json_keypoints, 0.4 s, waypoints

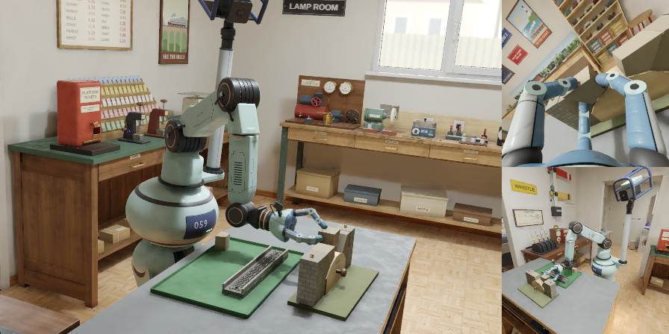R 615 -62 127, 97 23 -3, 5 -36 -93, 37, tips 0 -22 144, 25 12 146, -27 13 146. Base. Camera 1341 -1247 615, -63 75 -22, 76 65 6
{"arm": {"points": [498.3, -90.0, 130.9, 613.5, -52.0, 153.2, 616.4, -72.4, 100.2], "thumb": [0.0, -21.8, 143.9], "index": [25.2, 11.8, 145.6], "middle": [-26.9, 12.5, 145.8]}, "base": [0.0, 0.0, 0.000]}

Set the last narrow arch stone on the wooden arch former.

{"arm": {"points": [498.6, -88.3, 118.9, 613.9, -52.1, 134.4, 616.2, -67.4, 94.8], "thumb": [0.0, -20.3, 143.4], "index": [19.7, 10.8, 144.1], "middle": [-20.9, 11.0, 144.3]}, "base": [-0.1, -0.2, 0.000]}
